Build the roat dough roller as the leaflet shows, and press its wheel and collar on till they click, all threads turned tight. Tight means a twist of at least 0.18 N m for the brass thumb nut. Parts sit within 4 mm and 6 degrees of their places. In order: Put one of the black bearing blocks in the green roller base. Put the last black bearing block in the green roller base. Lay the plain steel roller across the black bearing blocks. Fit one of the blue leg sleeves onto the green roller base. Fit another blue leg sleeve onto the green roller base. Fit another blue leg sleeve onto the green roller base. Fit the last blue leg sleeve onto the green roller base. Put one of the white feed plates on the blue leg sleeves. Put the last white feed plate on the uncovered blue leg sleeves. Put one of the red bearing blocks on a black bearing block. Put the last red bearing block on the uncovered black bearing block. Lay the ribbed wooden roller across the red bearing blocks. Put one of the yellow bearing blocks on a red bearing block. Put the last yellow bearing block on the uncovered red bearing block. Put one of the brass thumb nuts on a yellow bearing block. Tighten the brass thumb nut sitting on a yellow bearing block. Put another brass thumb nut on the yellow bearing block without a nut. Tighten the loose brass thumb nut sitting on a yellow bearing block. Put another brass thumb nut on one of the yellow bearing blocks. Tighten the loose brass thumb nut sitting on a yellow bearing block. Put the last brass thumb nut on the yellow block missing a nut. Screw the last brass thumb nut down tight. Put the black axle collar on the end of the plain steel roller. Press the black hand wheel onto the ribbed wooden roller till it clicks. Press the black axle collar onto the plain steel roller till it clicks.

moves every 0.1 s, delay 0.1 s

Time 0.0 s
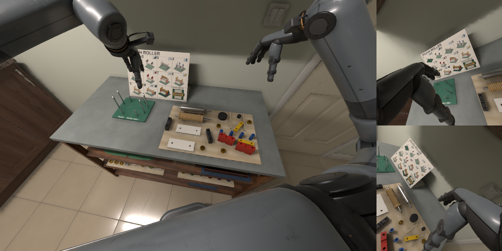C553 R565559359500600500477500597096t517487622i529606624m506607625r482607621e616568282 L452569364500600499524499403096t517513622i529394623m506393625r482393621e393530279 E486553

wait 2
Rr501490501
Rr504458495
Rr505437468
Rr503450449
Rr501479455
hold
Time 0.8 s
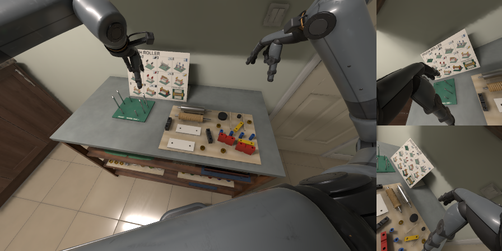C553 R565559359500600500477500597096t517487622i529606624m506607625r487543590e616568282 L452569364500600499524499403096t517513622i529394623m506393625r482393621e393530279 E486553

Rr500500493
Rr500500498
R500497500 L500498500
R500491500e500492500 L500491500e500492500
R500484500e500484499 L500483500e500483500
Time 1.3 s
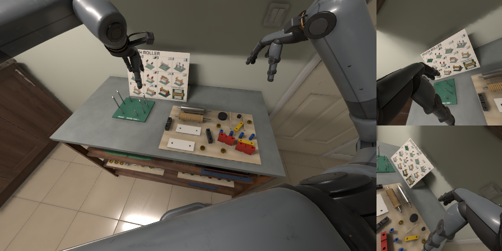C553 R565558359500600500477500597096t517487622i529606624m506607625r487540567e616567282 L452569364500600499524499403096t517513622i529394623m506393625r482393621e393530278 E486553

R500477499e500478500 L500477499e500477500
R500473499e500475502 L500474499e500476500
R500474500e500475501 L500474500e500477500
R499477500e500477500 L500476500e500478500
R500479500e500478500 L500478500e500478500
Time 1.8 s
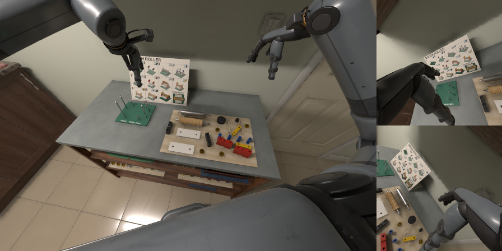C553 R565557359500600500477500597096t517487622i529606624m506607625r487540567e616567283 L452568364500600499524499403096t517513622i529394623m506393625r482393621e393530279 E486553

R500479500e500479500 L500479500e500478500
R500481499e500480499 L500481500e500479500
R500486499e500484497 L500486500e499482500
R500494500
hold
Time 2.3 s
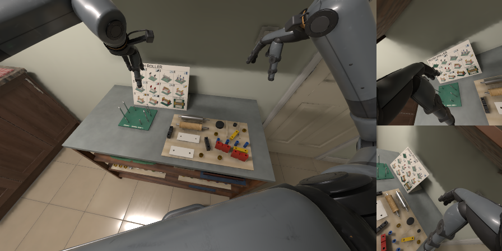C553 R565559359500600500477500597096t517487622i529606624m506607625r487540567e616568282 L452569364500600499524499403096t517513622i529394623m506393625r482393621e393530279 E486553

hold
hold
hold
hold
L499499499 B500500504
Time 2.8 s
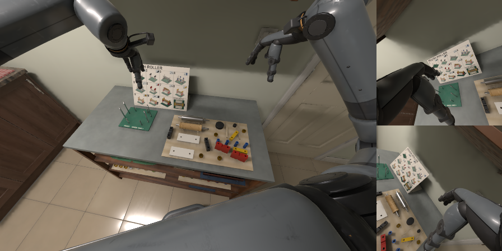C553 R565559359500600500477500597096t517487622i529606623m506607625r487540567e616568282 L452570364500600499524499403096t517513622i529394623m506393625r482393621e393530279 E486553

B500500511
B500500521
R498500500 B500500530
L498500499 B500500538
B500500544
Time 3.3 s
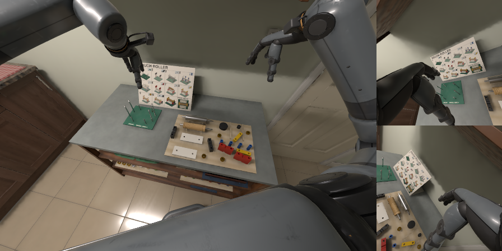C553 R565559359500600500477500597096t517487622i529606623m506607625r487540567e616568282 L452570364500600499524499403096t517513622i529394623m506393625r482393621e393530278 E486553

R498499500 B500500550
R499499500 B500500557
L499500500 B500500563
B500500568
B500500572
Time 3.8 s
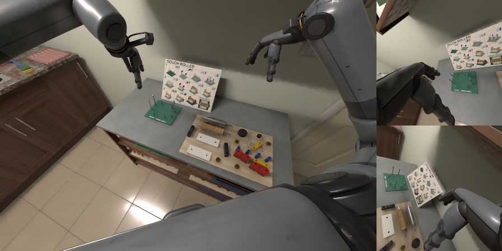C553 R564559359500600500477500597096t517487622i529606623m506607625r487540567e616568282 L452570364500600499524499403096t517513622i529394623m506393625r482393621e393530278 E486553

B500500576
L499499499 B500500580
B500500582
R499499500 B500500583
L500500499 B500500584
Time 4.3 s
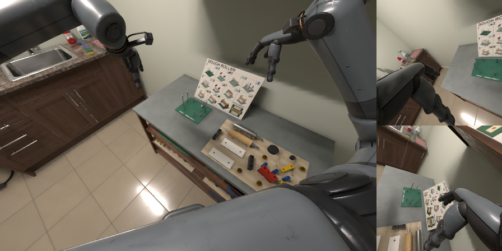C553 R564559359500600500477500597096t517487622i529606623m506607625r487540567e616568282 L451570364500600499524499403096t517513622i529394623m506393625r482393621e393530278 E486553

B500500584
R500500499 B500500582
B500500580
B500500577
B500500574
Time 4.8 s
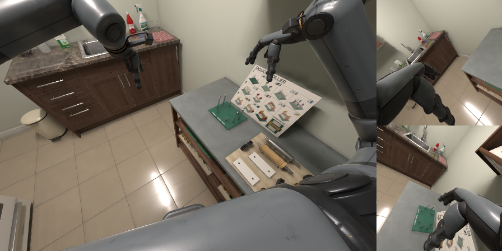C553 R564559359500600500477500597096t517487622i529606623m506607625r487540567e616568282 L451570364500600499524499403096t517513622i529394623m506393625r482393621e393530278 E486553

B500500569
B500500564
B500500558
R501500499 B500500552
L502499500 B500500545
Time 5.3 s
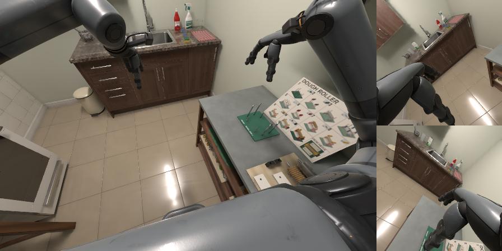C553 R564559359500600500477500597096t517487622i529606623m506607625r487540567e616568282 L451570364500600499524499403096t517513622i529394623m506393625r482393621e393530278 E486553

B500500538
B500500530
R502500499 L501500500 B500500522
B500500513
L502500500 B500500505
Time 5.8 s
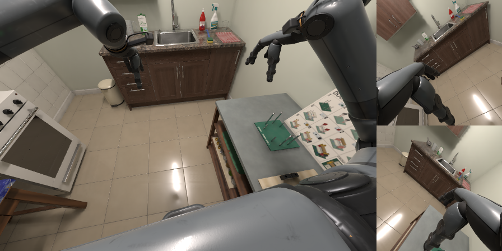C553 R565559359500600500477500597096t517487622i529606623m506607625r487540567e616568282 L452570364500600499524499403096t517513622i529394623m506393625r482393621e393530278 E486553

B504500501
R501500500 B512500499
B521500499
B529500499
B537500500
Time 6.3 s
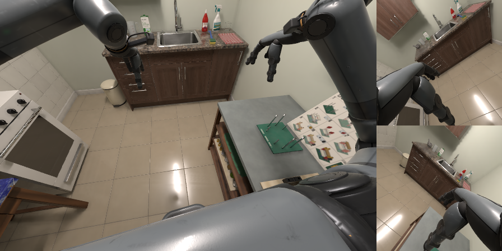C552 R565559359500600501477499597096t517487622i529606623m506607625r487540567e616568284 L452569364500600500524500403096t517513622i529394623m506393625r482393621e393530280 E486553

B545500500
B551500500
B556500500
B561500499
B564500499
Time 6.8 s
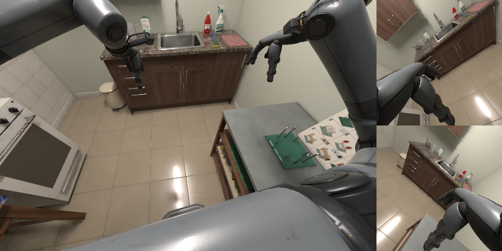C553 R565559359500600500477500597096t517487622i529606623m506607625r487540567e616568282 L452570364500600500524500403096t517513622i529394623m506393625r482393621e393530279 E486553

B565500499
R500500501 B566500500
B566500500
B563500500
B560500499
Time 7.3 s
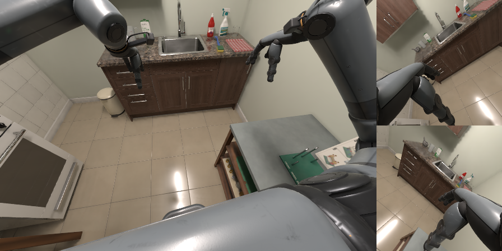C553 R565559359500600500477500597096t517487622i529606623m506607625r487540567e616568282 L452570364500600499524499403096t517513622i529394623m506393625r482393621e393530278 E486553

B555500499
B550500499
B543500500
B536500500
B528500500
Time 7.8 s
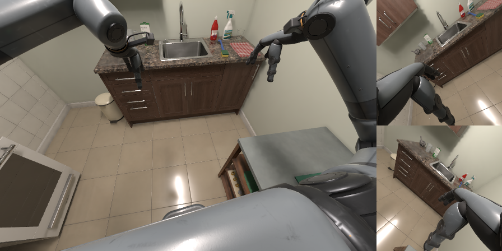C553 R565559359500600500477500597096t517487622i529606623m506607625r487540567e616568281 L452570364500600499524499403096t517513622i529394623m506393625r482393621e393530278 E486553

B520500500
B511500500
B504500499
B500500494
B499500486
